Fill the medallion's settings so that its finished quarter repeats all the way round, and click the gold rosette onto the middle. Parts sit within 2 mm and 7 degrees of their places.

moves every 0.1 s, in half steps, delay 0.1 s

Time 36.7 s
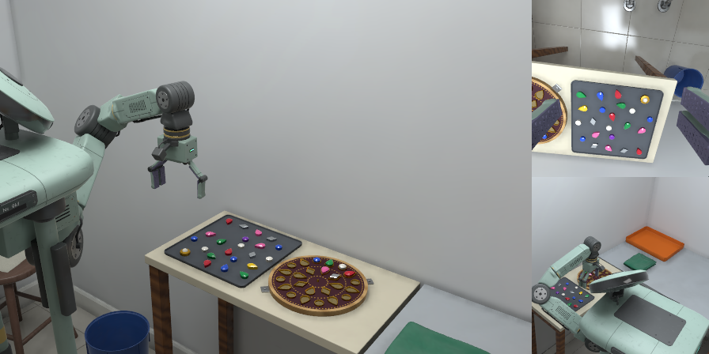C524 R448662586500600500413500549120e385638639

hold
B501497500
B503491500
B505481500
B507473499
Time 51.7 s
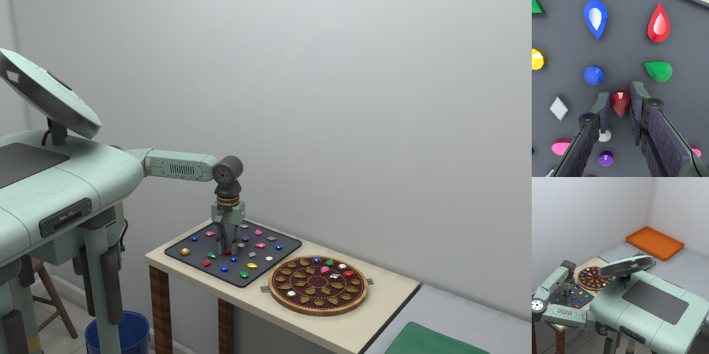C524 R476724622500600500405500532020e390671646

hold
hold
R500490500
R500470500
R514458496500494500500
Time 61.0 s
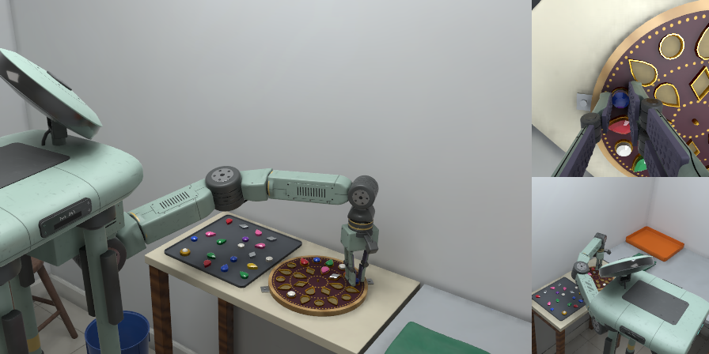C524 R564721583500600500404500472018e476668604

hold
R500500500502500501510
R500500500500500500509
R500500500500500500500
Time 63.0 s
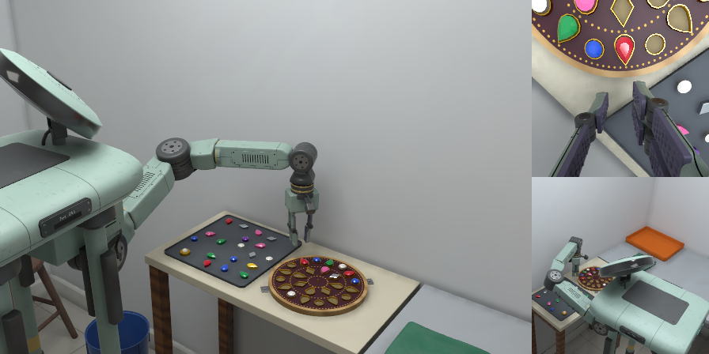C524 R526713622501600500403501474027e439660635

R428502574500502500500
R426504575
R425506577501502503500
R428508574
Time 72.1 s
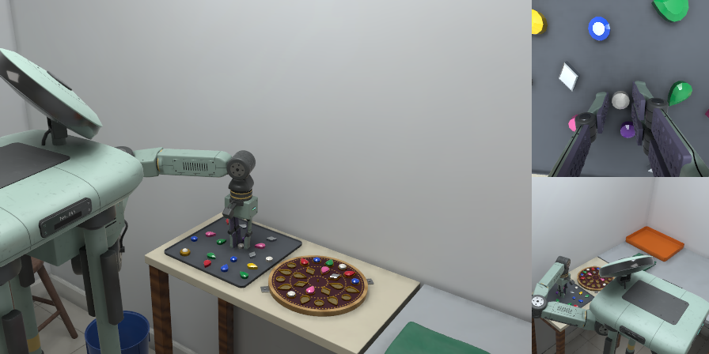C524 R485724631500600500413500549026e397672647

R500500500500500500488
hold
hold
hold
hold
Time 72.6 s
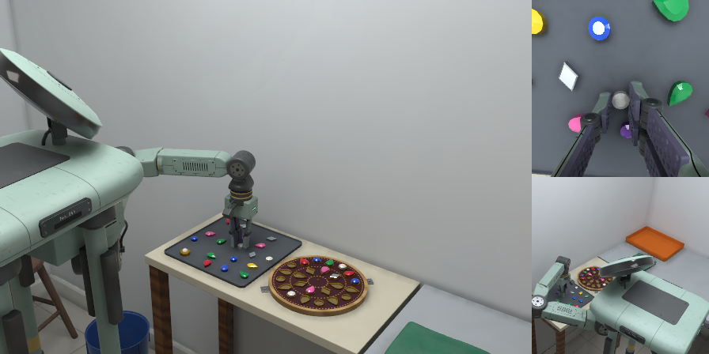C524 R485724632500600500413500549019e397672647

hold
R500496500
R500480500
R504464497
R520458484
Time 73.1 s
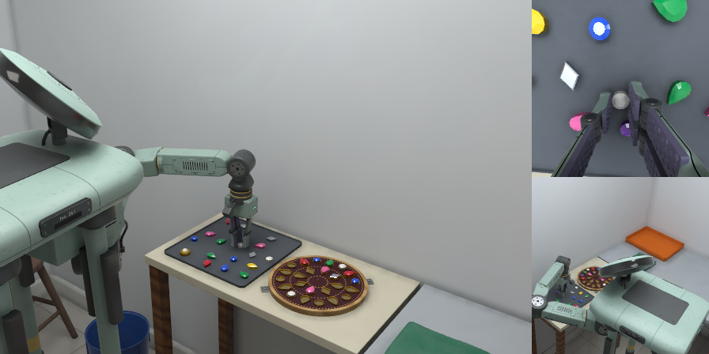C524 R485722632500600500413500549018e397671646

R542464466
R565472449
R577480440
R582486436
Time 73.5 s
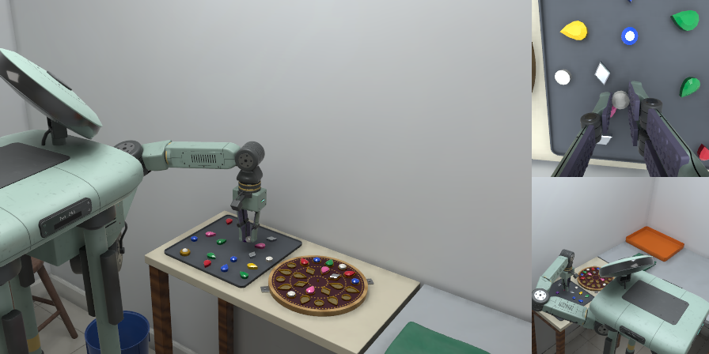C524 R493715625500600500413500549018e407666645

R583490434
R582496436
R579502437
R566512448
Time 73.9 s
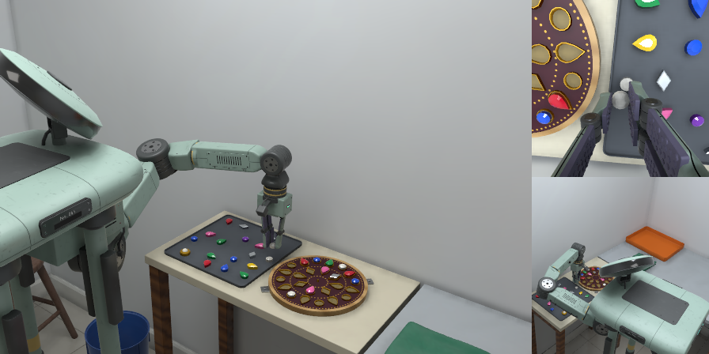C524 R509712613499600500413499549018e427663641

R553520459
R528524479
R509522492
R500514500
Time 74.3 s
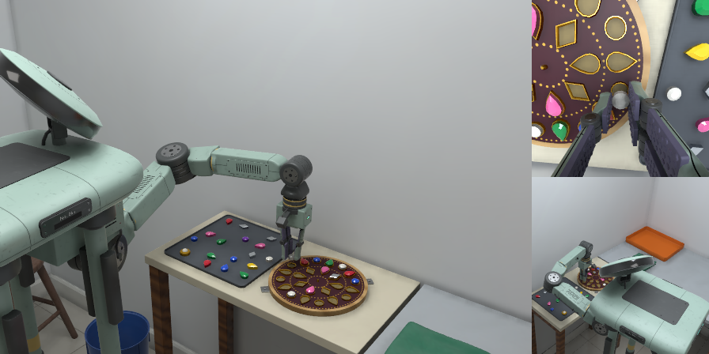C524 R522716603499600500413499549018e439664636

R499506502
hold
hold
R500508500
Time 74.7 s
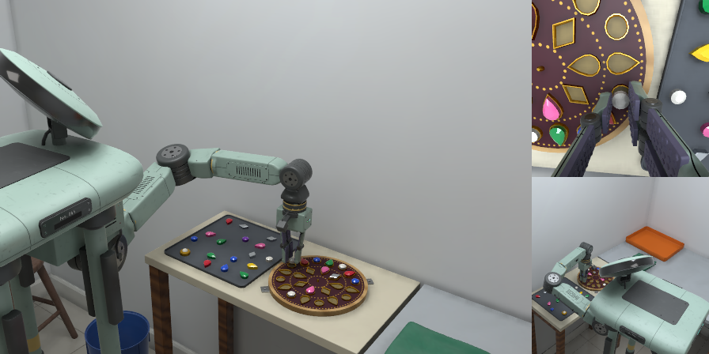C524 R522718603500600500413500549018e439665637

R498516499
R498518499
R499514502
hold
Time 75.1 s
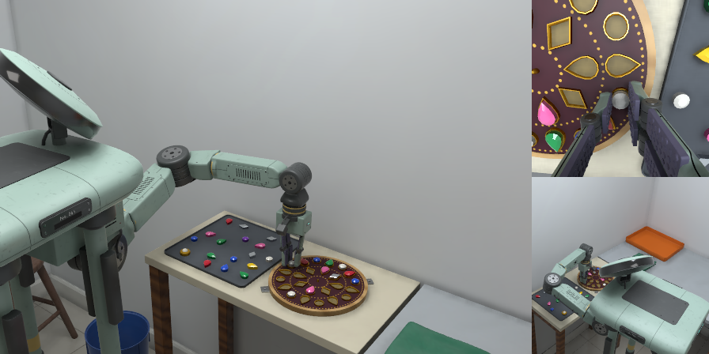C524 R522721603500600500413500549018e439666637

R500502500
hold
hold
R500500500500500500510
R500500500500500500509
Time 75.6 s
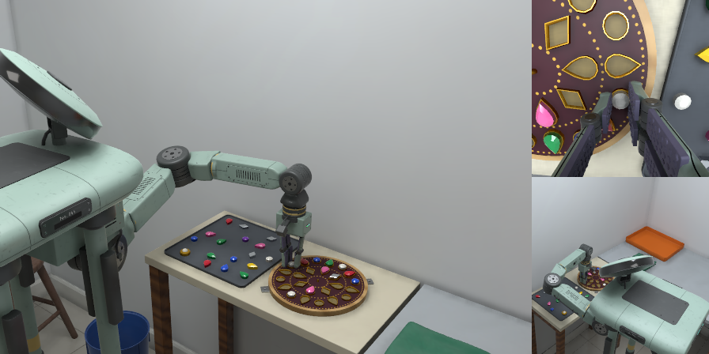C524 R522721603500600500413500549018e439667637

hold
hold
R500490500
R500472500
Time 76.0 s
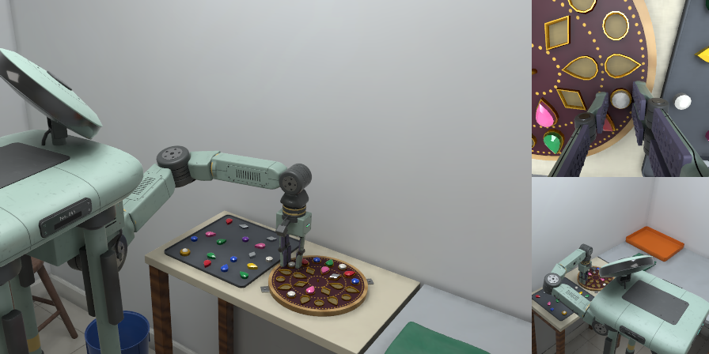C524 R522721603500600500413500549027e439667637

R490462513
R474468538
R457480565500502500500
R446488580
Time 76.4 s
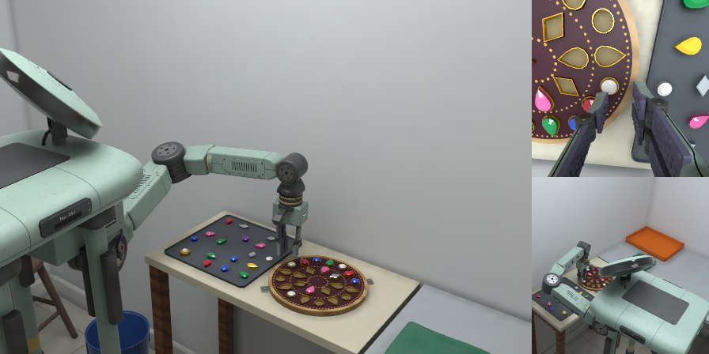C524 R518714608500600500413500549027e436664638

R440492586500502500500
R439496587500502500500
R438496589500502500500
R439498587
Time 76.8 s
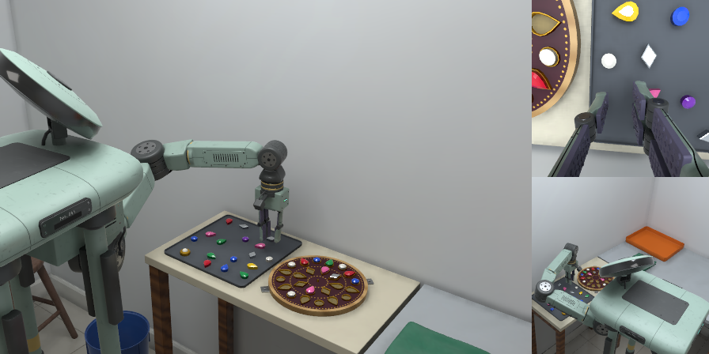C524 R506713626501600500414501551027e420665643

R439500587502502501500
R440502586502504501500
R438502589
R439502587500502500500
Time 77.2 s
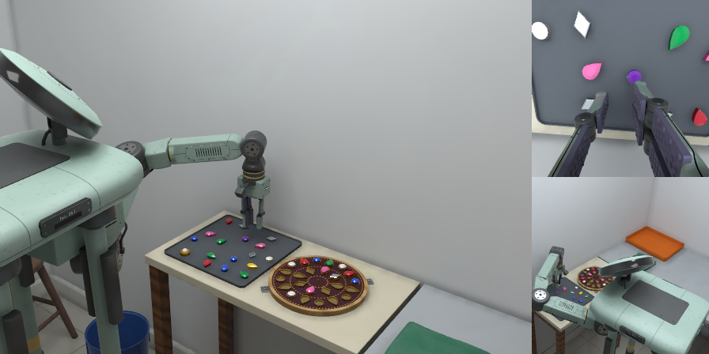C524 R493713645501600500415500552027e405667646

R439504587
R439506587499502502500
R447510578
R454516566502502501500
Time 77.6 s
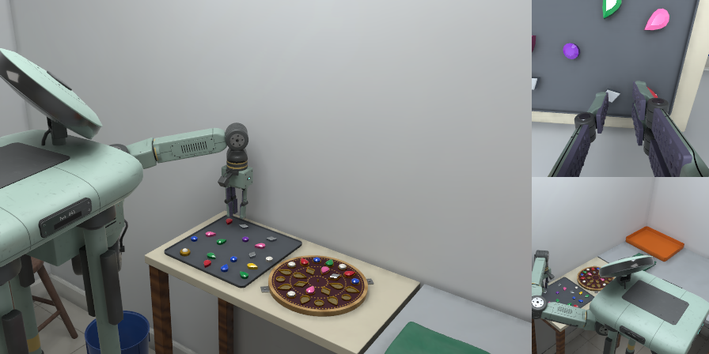C524 R480714663500600499415501553027e394670646

R468520544
R486522520
R500518504
hold
